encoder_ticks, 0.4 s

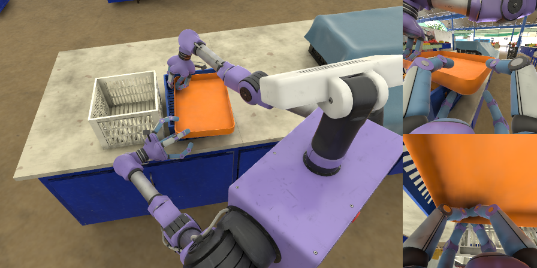R joints 68 5 30 48 -102 -70, 863 -254 985, 26 24 -94, -17 97 20, 3, tips 0 -11 174, 11 -3 175, -3 11 178, -13 2 178. L joints 29 -7 59 127 -118 85, 599 -77 976, -16 -98 6, -67 15 73, 108, tips 0 63 179, 63 0 179, 1 -65 179, -63 0 179. Camera -63 362 1854, 51 -42 -75, -68 -73 -5
2826,2101,2387,2597,893,1249,3,0,-11,174,11,-3,175,-3,11,178,-13,2,178,2377,1971,2717,3494,702,3016,108,0,63,179,63,0,179,1,-65,179,-63,0,179

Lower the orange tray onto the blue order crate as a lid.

2816,2102,2403,2601,894,1249,0,0,7,161,-18,3,153,0,-25,149,25,0,148,2394,2034,2688,3576,650,3034,106,0,63,179,63,0,179,0,-63,179,-63,0,179
